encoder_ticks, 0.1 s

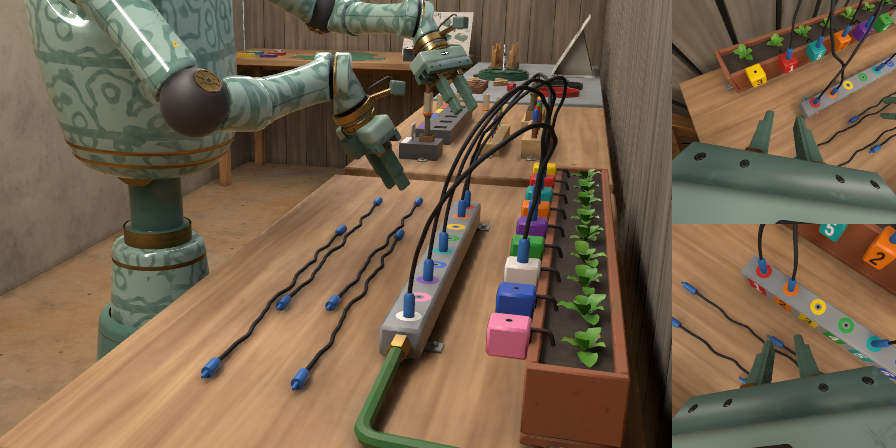R joints 46 20 -72 100 51 -85 50, 456 2 108, 45 27 -85, 71 -69 16, 28. L joints 43 57 -51 104 78 -58 15, 530 258 202, 55 -37 -75, -62 -78 -7, 28. Torso joints 471. Base. Camera 746 -1315 439, -28 92 -29, 96 29 0
2567,2271,1227,3187,2625,1078,2618,28,2542,2699,1468,3236,2931,1384,2214,28,471,0,0,2048

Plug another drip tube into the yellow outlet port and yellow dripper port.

2598,2304,1218,3216,2737,983,2596,28,2586,2717,1435,3277,2980,1258,2233,28,471,0,0,2048
